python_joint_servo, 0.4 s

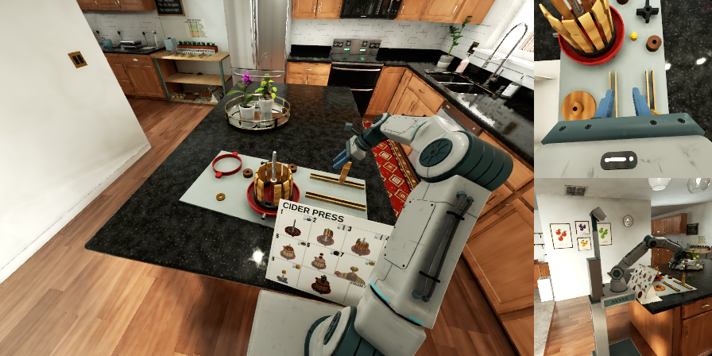R joints 28 44 29 74 12 67 -96, 668 -8 204, 4 51 -86, 100 -8 0, 34. Torso joints 614. Base. Head 11 44. Camera 4 166 714, 71 14 -69, 19 -98 0
arm.servo_j([0.496, 0.772, 0.511, 1.290, 0.207, 1.176, -1.681])
arm.gripper.move(0.034)
torso.move(0.614)
base.move(0.000, 0.000, 0.000)
head.move(0.193, 0.768)

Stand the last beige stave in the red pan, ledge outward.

arm.servo_j([0.438, 1.052, 0.455, 0.771, 0.153, 1.404, -1.662])
